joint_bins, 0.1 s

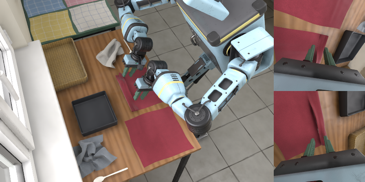R joints 99 29 -88 120 46 -91 1, 472 -81 56, 42 0 -91, 91 -3 42, 30. L joints 104 28 -93 118 49 -88 1, 475 75 54, 42 0 -91, 91 -1 42, 30. Torso joints 379. Base. Camera 770 722 1148, -23 -52 -83, -92 40 0

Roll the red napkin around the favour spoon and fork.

129 128 131 121 139 130 121 64 129 129 131 122 139 131 120 64 128 128 128 128
